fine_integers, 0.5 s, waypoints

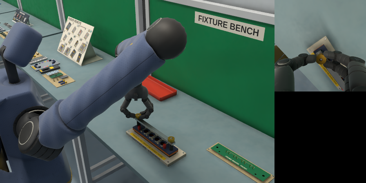R 542 -82 95, 1 0 -100, 86 -52 1, 17, tips 0 -21 158, 15 18 159, -15 19 160. Base. Camera -38 -1177 927, 41 77 -49, 87 -50 -5
54243,-8190,9462,27289,15414,48,1713,0,-2119,15817,1517,1803,15910,-1517,1884,15959,0,0,0

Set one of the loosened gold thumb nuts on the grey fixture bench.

54223,-8325,9663,23711,20555,-68,234,0,-1520,15576,1517,1322,15718,-1517,1366,15743,-1,-8,-3
